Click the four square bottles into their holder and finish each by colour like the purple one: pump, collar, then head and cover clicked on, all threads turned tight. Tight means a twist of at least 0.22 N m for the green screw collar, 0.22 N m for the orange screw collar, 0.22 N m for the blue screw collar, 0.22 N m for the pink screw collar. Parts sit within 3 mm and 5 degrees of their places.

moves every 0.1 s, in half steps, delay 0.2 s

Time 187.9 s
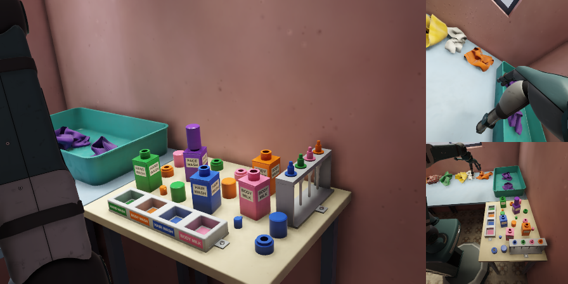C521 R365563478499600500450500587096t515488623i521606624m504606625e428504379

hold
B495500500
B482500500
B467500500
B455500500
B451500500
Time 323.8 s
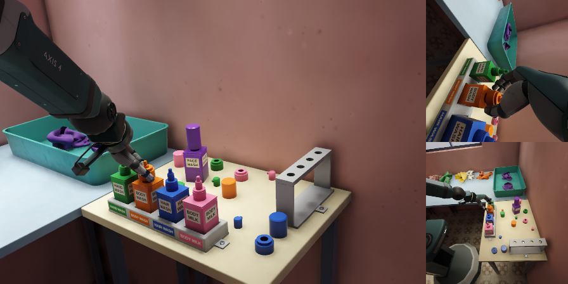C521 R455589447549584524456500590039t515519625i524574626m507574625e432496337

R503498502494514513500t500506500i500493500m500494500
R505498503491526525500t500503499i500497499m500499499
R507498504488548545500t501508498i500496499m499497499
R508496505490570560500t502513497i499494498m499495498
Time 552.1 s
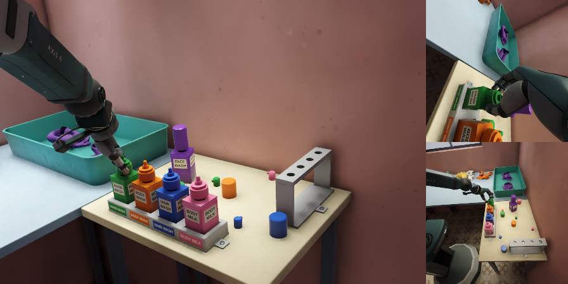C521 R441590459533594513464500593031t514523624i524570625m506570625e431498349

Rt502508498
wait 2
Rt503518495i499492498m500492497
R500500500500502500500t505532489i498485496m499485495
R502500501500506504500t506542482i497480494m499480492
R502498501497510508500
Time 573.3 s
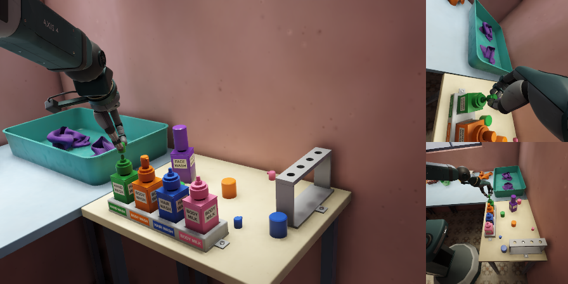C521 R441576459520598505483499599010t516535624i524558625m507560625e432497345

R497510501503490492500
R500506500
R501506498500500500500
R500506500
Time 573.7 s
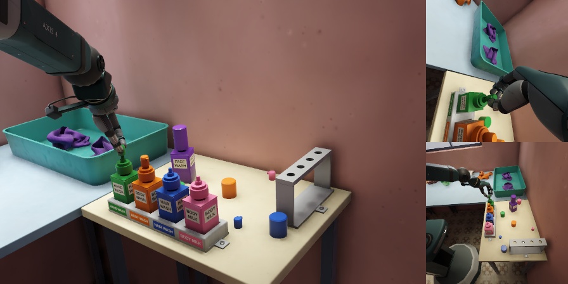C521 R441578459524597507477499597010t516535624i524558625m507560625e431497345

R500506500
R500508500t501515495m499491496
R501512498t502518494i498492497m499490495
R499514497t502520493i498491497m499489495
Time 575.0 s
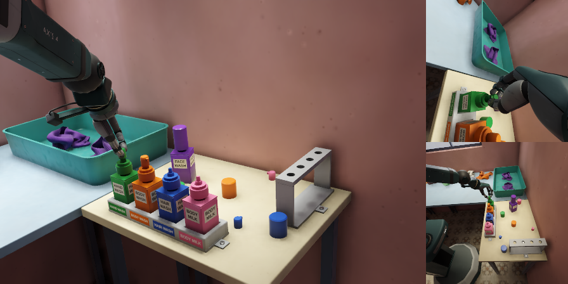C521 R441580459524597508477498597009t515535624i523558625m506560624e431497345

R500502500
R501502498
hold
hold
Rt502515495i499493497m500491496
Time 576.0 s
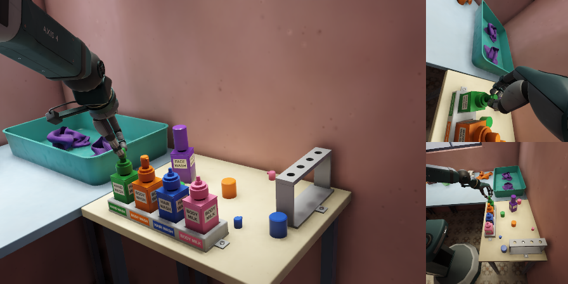C521 R441580459524597507477498597011t515534624i524559625m506561625e431497345

hold
Rt500497500i500503500m500502500
R503496499
R506472499
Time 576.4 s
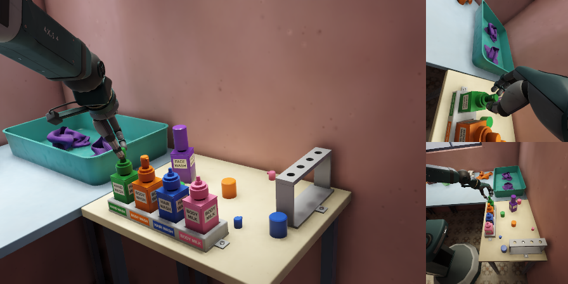C521 R441580459524597507477499597025t515527624i524567625m506568625e431497345

R510448495499504502500
R532440487495514504500
R557448478492522509500
R579474470491530511500
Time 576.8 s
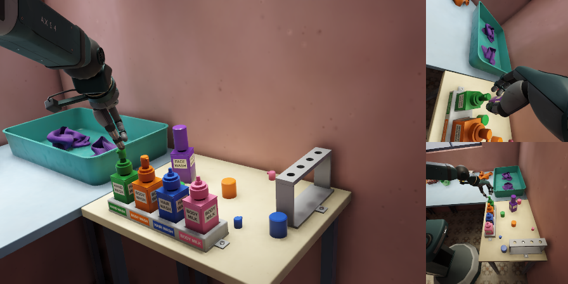C521 R442573458523597506479499598026t515526624i524567625m506568625e431497343

R591498466490536512500
R599514464489540514500
R602522464489540514500
R600524462489540514500
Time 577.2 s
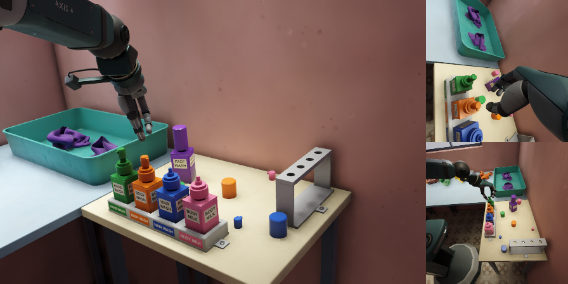C521 R459568451514599494503506600026t515526624i524567625m506568625e433496341

R602526461489540514500
R604526460490540512500
R602528461491540513500
R593538463492536512500
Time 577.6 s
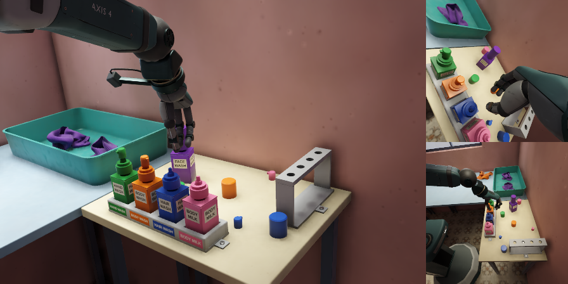C521 R477573444502599484529515595026t515526624i524567625m506568625e438497344

R582554465493532510500
R565566473495526508500
R549572479497518505500
R536576485498512503500
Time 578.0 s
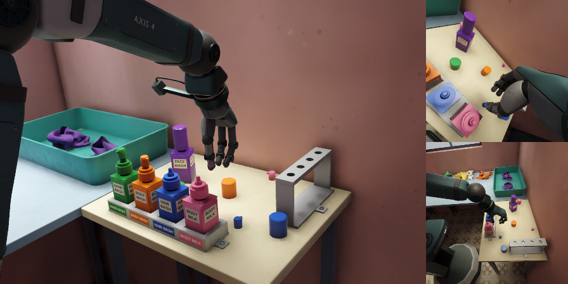C521 R497583435486597480554525581026t515526624i524567625m506568625e445500348

R524578489499508502500
R513574494
R507564497500502500500
R504542498
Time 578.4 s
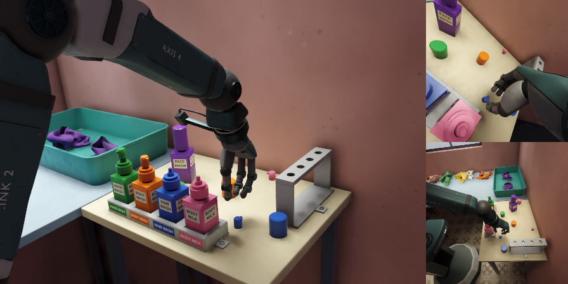C521 R503600433481596480560528575026t515526624i524567625m506568625e451503354

R501524498
R501512498
hold
hold
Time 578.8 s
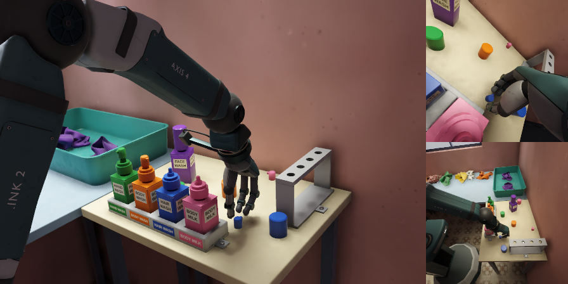C521 R504608432481596480560528575026t515526624i524567625m506568625e454505357

R500500500
hold
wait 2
R500518500t500502500
R498532499t501508499i499498500m500497500
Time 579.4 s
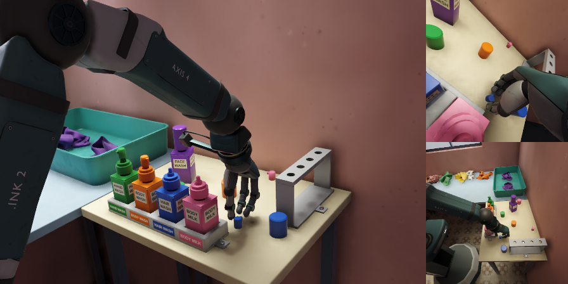C521 R504609432481596480560528575026t515526624i524567625m506568625e454505357

R500524500t500503500i499500500m501500500
R500508500t501508498i500496499m500496499
Rt499496501i501500501m500500501
Rm500500501
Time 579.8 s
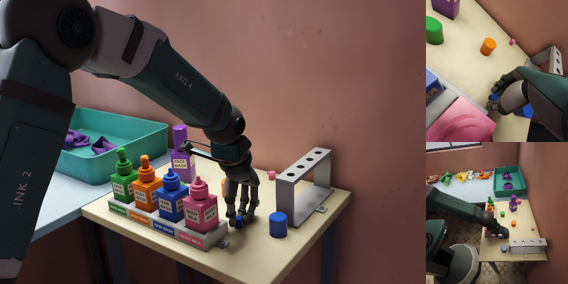C521 R504613432481596479560528575020t516531624i523566625m506566625e455506359

hold
Rt500504500i500495500m500495500
hold
Rt500506500i500494500m500495500
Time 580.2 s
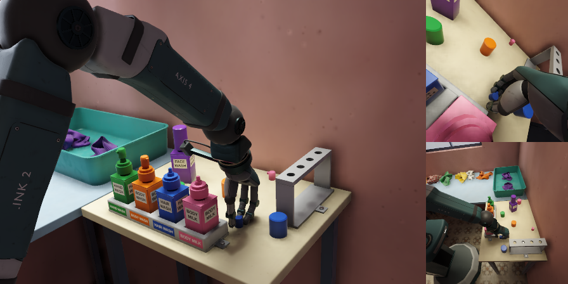C521 R504613432481596480560528575022t515528625i524565626m506566625e455507359

Rt500502500i500494500m500495500
Ri500499499m500499499
Rt501511497i499496498m500496498
Rt502520493i498493497m500493496
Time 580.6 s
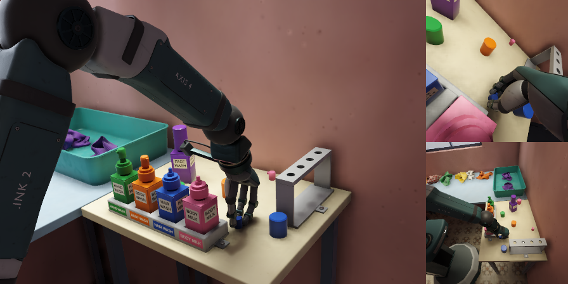C521 R504613432481596480560528575013t515532625i524560626m506561626e455507359

Rt503524490i498490496m499490495
Rt502521491i498489496m499489495
Rt502520492i498488496m499488495
hold
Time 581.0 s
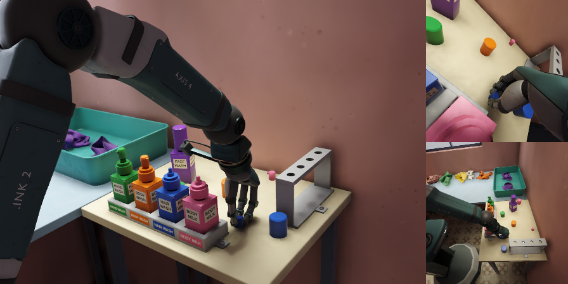C521 R504613432481596480560528575009t516536623i524559625m506561625e455507359

hold
hold
hold
R500494500
R498466499
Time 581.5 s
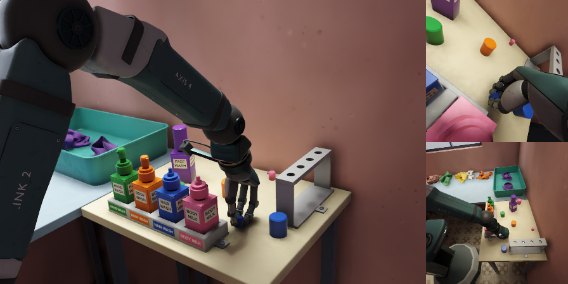C521 R504613432481596480560527575008t516536623i524558625m505561625e455507359

R498436499
R496416500
R492408502500498500500
R484404502501496498500
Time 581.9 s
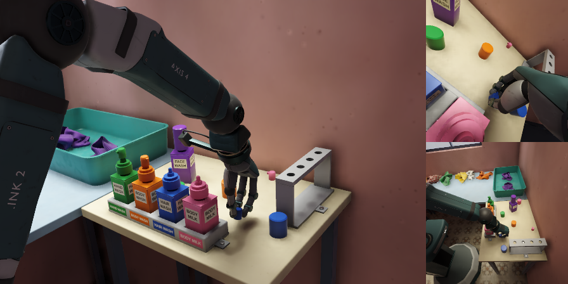C521 R503606432481596480560527575008t516536623i524558625m505561625e453505356

R473406502504494498500
R455412504505492496500
R438424508508486495500m500487494
R415450510510480492500
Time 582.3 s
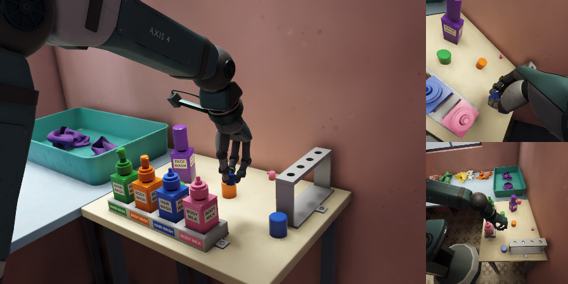C521 R500586433483597481558525577008t516536623i524558625m505561625e447500349

R401478510513478491500
R404496509513478494500
R416506508510480495500
R444512506507488497500
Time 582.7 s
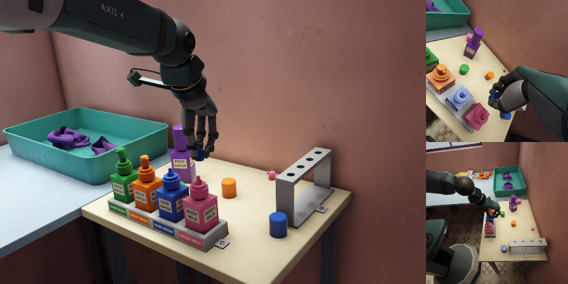C521 R483574434491599487548516586008t516536623i524558625m505560625e437496339

R468512505504494500500
R485508505
R494504501
R499502502500500500500
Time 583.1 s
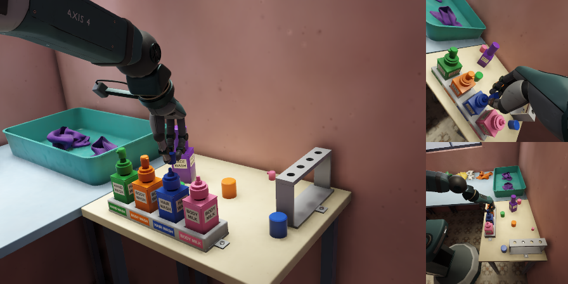C521 R471576436495600492540510591008t516536623i524558625m505560625e434495334

Rt501519493i497488495
hold
hold
hold
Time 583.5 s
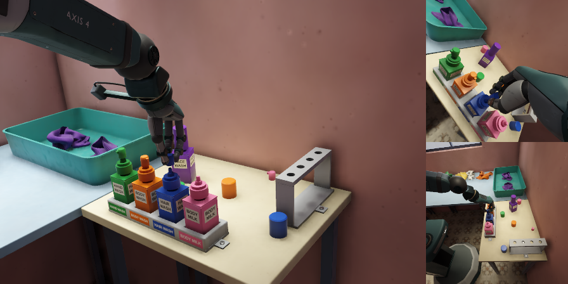C521 R471577436495600492539509591008t515536623i524558625m505560625e434495334

hold
hold
R498506499500492496500
R496512500500488493500
